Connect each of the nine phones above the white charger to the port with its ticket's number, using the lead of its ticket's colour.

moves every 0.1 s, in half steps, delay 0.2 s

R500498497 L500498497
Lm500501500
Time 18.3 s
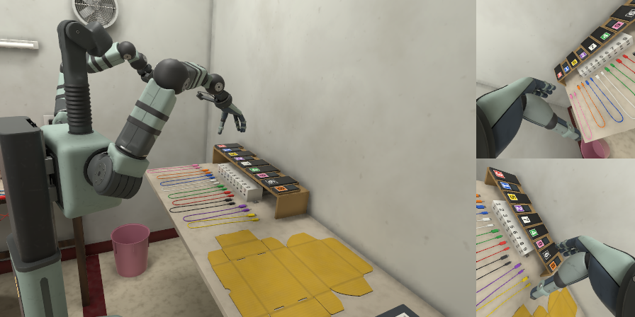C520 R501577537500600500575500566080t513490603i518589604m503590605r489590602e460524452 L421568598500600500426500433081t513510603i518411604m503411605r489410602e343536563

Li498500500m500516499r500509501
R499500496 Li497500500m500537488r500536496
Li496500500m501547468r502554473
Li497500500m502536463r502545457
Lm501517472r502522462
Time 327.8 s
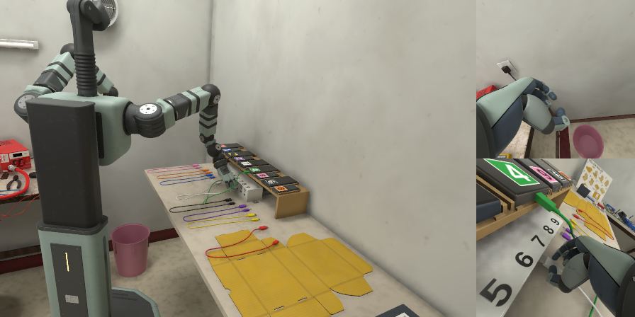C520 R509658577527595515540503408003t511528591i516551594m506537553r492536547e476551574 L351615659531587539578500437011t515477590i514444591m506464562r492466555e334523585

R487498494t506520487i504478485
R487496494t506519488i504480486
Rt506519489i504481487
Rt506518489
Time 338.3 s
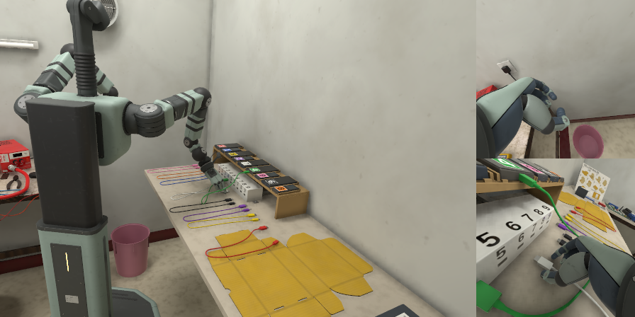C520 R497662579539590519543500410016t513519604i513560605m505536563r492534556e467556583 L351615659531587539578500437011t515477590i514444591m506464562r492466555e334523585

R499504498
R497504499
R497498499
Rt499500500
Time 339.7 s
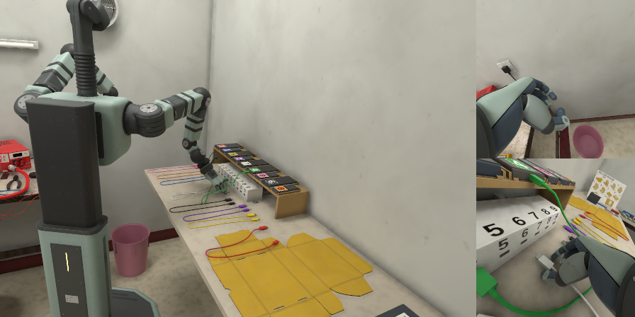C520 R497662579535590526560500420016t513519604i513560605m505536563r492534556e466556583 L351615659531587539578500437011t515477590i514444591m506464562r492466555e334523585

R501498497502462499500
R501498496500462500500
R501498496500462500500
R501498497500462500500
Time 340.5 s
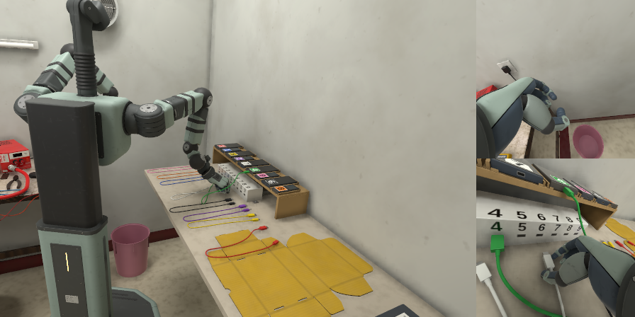C520 R498662580514590542595500468016t512519604i513560605m505536563r492534556e468556582 L351615659531587539578500437011t515477590i514444591m506464562r492466555e334523585

R499500498500464500500
R500500500500466500500e517490481
R500500500500468500500i499500500e514494487
R500500500501470502500e506510498
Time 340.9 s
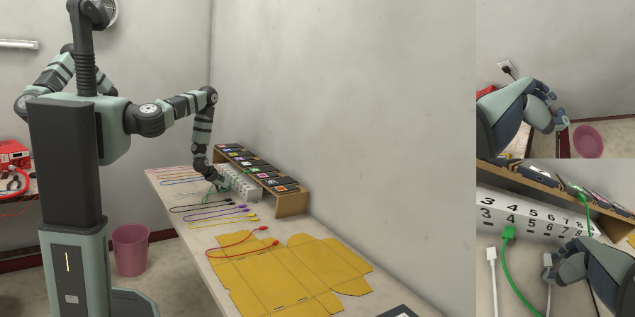C520 R498662579503590544600500493016t513519604i513560605m505536563r492534556e474554577 L351615659531587539578500437011t515477590i514444591m506464562r492466555e334523585

R500500500501470502500e507526502
R501500502500464500500e514538497
R501500504502462499500
R501498504503460501500
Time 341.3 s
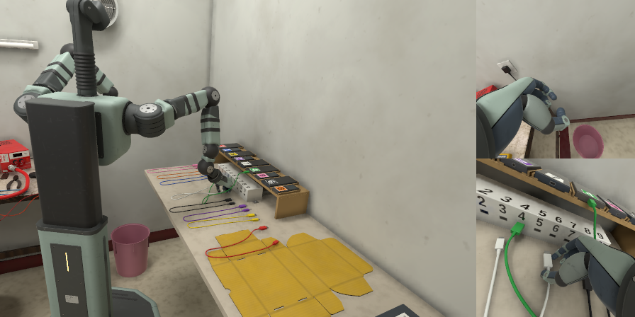C520 R498662579492590543598500519016t513519604i512559605m505536563r492534556e476555576 L351615659531587539578500437011t515477590i514444591m506464562r492466555e334523585

R501498502503458501500
R499498503503460501500e539512461
R498498501501460502500e544488449
R498498501501460502500e538488451
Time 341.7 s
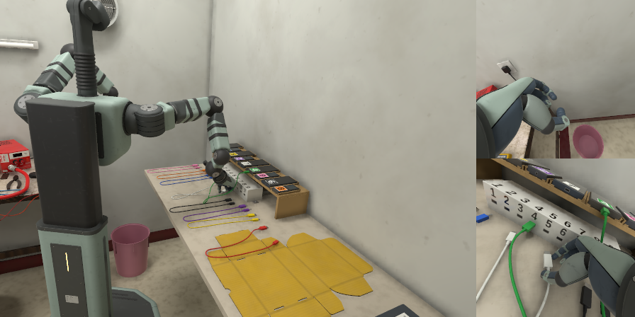C520 R499662580479590538588500547016t513519604i512560605m505536563r492534556e481564573 L351615659531587539578500437011t515477590i514444591m506464562r492466555e334523585

R498498501502460499500e531488455
R499498503502460499500e524494464
R501498502500462500500e517494471
R501498502500462500500
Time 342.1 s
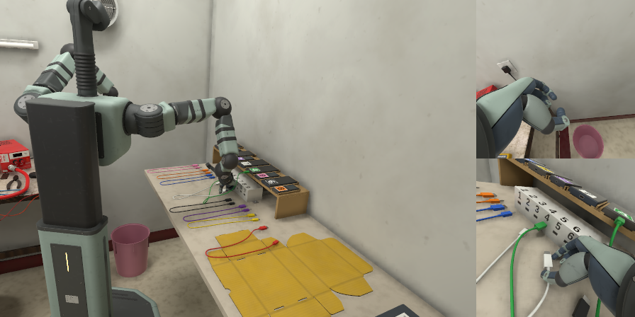C520 R499662580469590531570500571016t512519604i512560605m505536563r492534556e490562562 L351615659531587539578500437011t515477590i514444591m506464562r492466555e334523585

R501498502500462500500e511502482
R500500500500462500500e512500479
R501498504500460500500
R505498507501460502500
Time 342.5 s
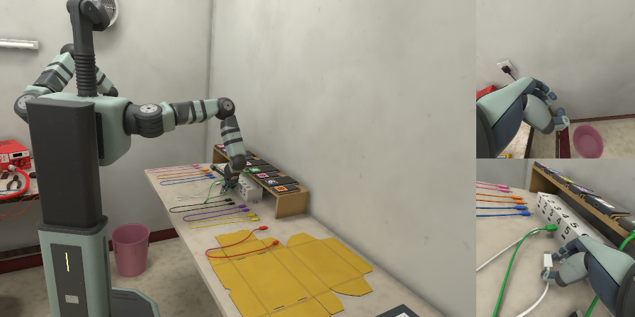C520 R499662580462590522549500587016t512519604i512560605m505536563r492534556e493561557 L351615659531587539578500437011t515477590i514444591m506464562r492466555e333523585

R506498511501460502500e506512492
R507498514498458501500t500499500e508508487
R508498516498456501500e507504485
R510498516497456503500e509508482
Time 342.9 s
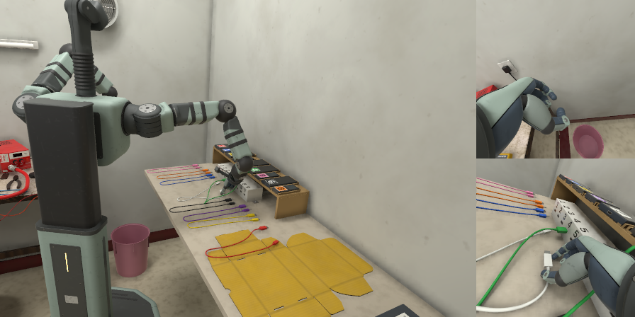C520 R498662579458590510520499598016t513520604i512560605m505536563r492534556e495564554 L351614658532586539578500437011t515477590i514444591m506464562r492466555e334523585

R512498515498458505500e506520492
R512498517497458503500t498499500e503526497
R511498519495458504500r500500499
R509498520496458506500e506528492 Le502500499
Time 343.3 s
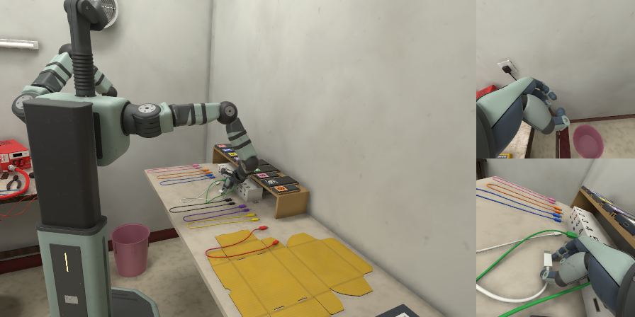C520 R498662578458591497490498600016t514519604i512560605m505536563r492534556e496565551 L350614658532586539578500437011t515477590i514444591m506464562r492466555e334523585

R508498523496460506500t498501500i500498500e509530488
R514500523494474506500t499504500i500495500e507532485
R518500528t500504500r500500501
Rt500504500i501495500
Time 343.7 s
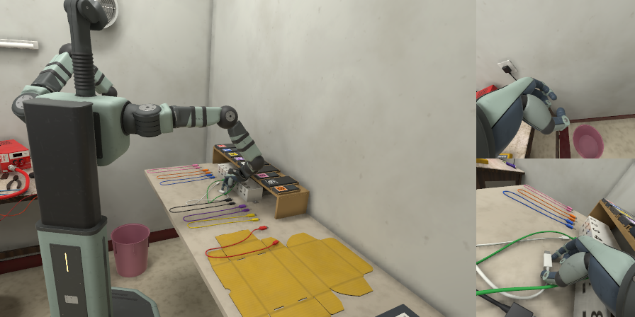C520 R499662579462592486462498592017t512519604i512560605m505536563r492534555e497569550 L350614658532586539578500437011t515477590i514444591m506464562r492466555e334523585

R512502530t500504500i501494500
Rt500504500
Ri500494500
Rt500504500i500499500
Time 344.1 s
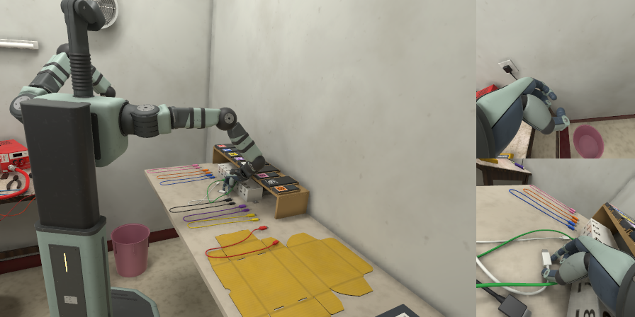C520 R500662579465593487458497591010t513523604i513555606m505536562r492534556e497571549 L349614658532586539578500437011t515477590i514444591m506464562r492466555e334523584

Rt499505500
hold
Rt499506500
Rt500505498i501494498
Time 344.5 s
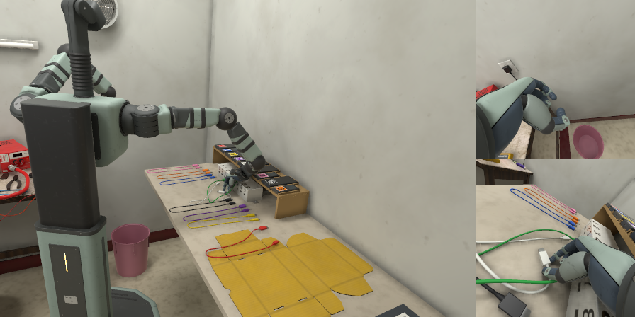C520 R501662579466593486457498590006t514525605i513552606m505536563r492534556e497571549 L350614658532586539578500437011t515477590i514444591m506464562r492466555e334523584

Rt500514495i502485495m500500498r500500498
Rt501521491i504478491m500500497
Rt501520492i504479491r500500497
Rt501514494i503484493m500500497
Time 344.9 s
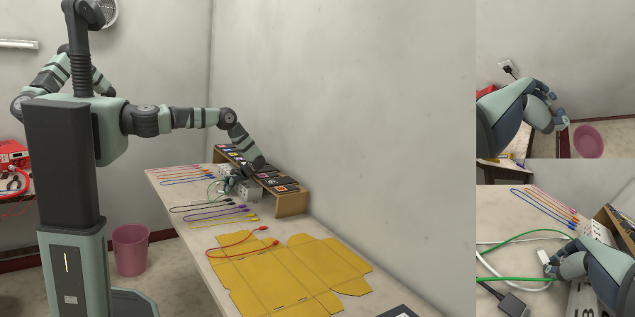C520 R501662579466593486457498590000t514530604i514549605m505536562r492534555e497571549 L350614658532586539578500437011t515477590i514444591m506464562r492466555e334523585

Rt500512495m500500497r500500498
R509502526m500500498r500500498
R507502521t500505498i501495498m500499500r500500499
R505500513t499490501i498510501m500500503r500500502
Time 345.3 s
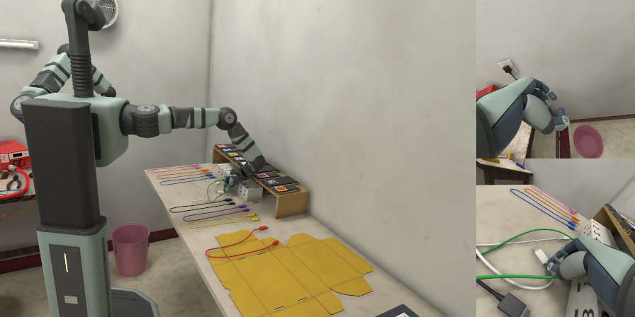C520 R501662579466593487457497590000t514536602i515543603m505537558r492534552e497570549 L350614658532586539578500437011t515477590i514444591m506464562r492466555e334523585

R503498508t499480502i498520502m500500505r500500504
R500496500t499480502i498520502
R496496499i499513501m500500502
R491496499r500500502
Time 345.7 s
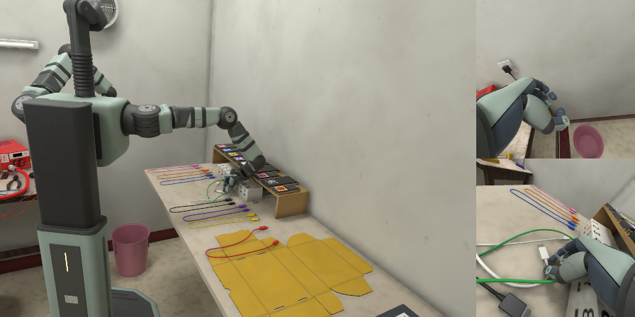C520 R501661578466593486457498590009t513524604i513556605m505536561r492534554e497570549 L350615659532586539578500437011t515477590i514444591m506464562r492466555e334523584

R489496498
R489498498
hold
hold
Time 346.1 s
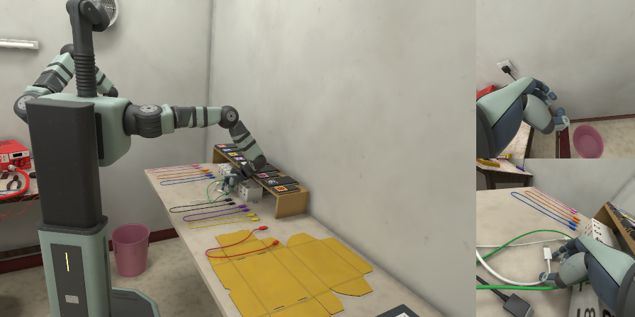C520 R500661578463591484457499590023t513515604i513564605m505536562r492534556e497568550 L351615659531587539578500437011t515477590i514444591m506464562r492466555e334523584

Rr500500499
R494498500
hold
hold
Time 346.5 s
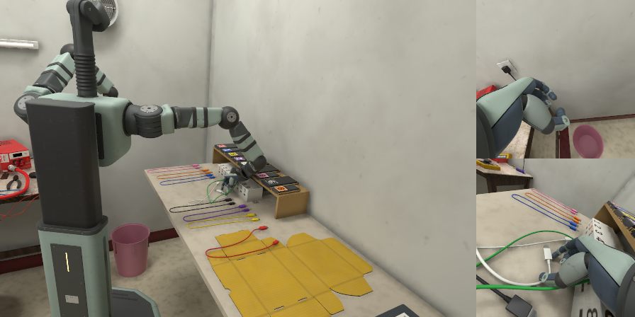C520 R499661577461590483458499591023t513514604i513564605m505536562r492534556e497569549 L351615659531587539578500437011t515477590i514444591m506464562r492466555e334523584

hold
R486492496498502501500
R478486493498506501500t500507499i500494499m500500499r500500499e494472513
R481484494498518501500t500502500i500499500m500501500r500500499e497462499
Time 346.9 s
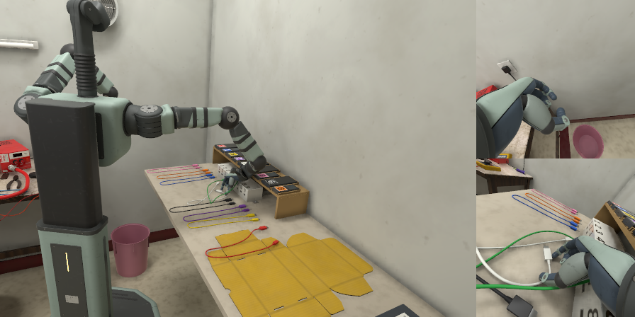C520 R499661577460590482458499591023t513514604i513564605m505536562r492534556e497569549 L351615659531587539578500437011t515477590i514444591m506464562r492466555e334523584

R487488492500530500500t500504500i500496500
R490490491500536500500t501511498i501489498m500500498r500500499
R494488494500536500500t500499500i499500500m500500501r500500501
R494488494500536500500i500503500m500500501
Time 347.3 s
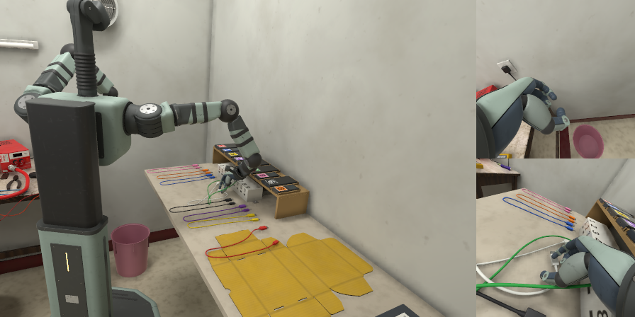C520 R496658576458590489473500596018t513518604i513561605m505537562r492534555e496562550 L351615659531587539578500437011t515477590i514444591m506464562r492466555e334523585

R492488494500536500500t499494501
R494488496500536500500
R496488495500536500500
R498490494500536500500
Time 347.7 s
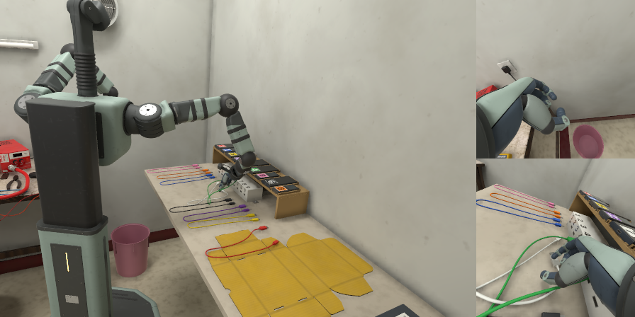C520 R495656575456590499497500600018t513518604i513561605m505537563r492534556e496556549 L351615659531587539578500437011t515477590i514444591m506464562r492466555e334523585

R502492495498536501500
R507494495498536501500
R508496497500534500500
R508500497500534500500
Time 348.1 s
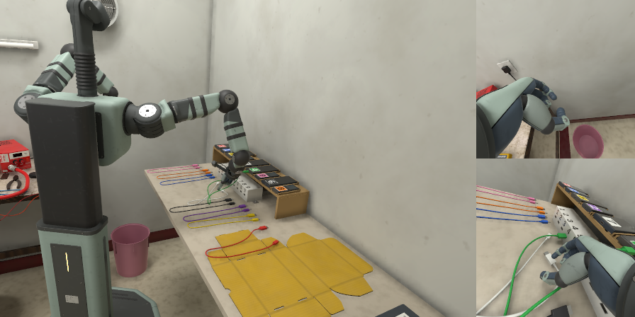C520 R495654575458590512528500596019t512517604i513561605m505537563r492534556e495553549 L351615659531587539578500437011t515477590i514444591m506464562r492466555e334523585

R506500498500534500500
R504498499499520498500
R499498498499506498500
hold
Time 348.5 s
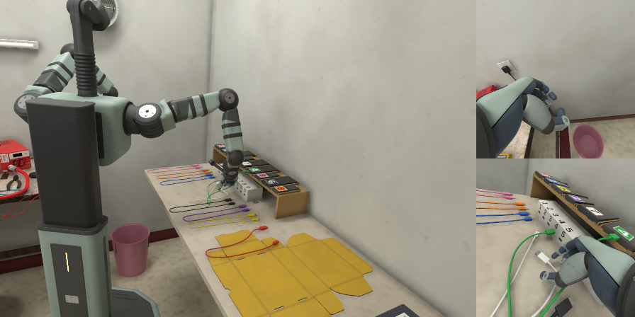C520 R498654575462590522551500586019t512517604i513561605m505537563r492534556e495551547 L351615659531587539578500437011t515477590i514444591m506464562r492466555e334523585

hold
Rt500501500
R499500503502504499500t500504500i500498500m500500499
R498502507502508499500t501510498i501493499m500500498r500500498
R496504508500510500500t500501500i499500500m500499500r500500499
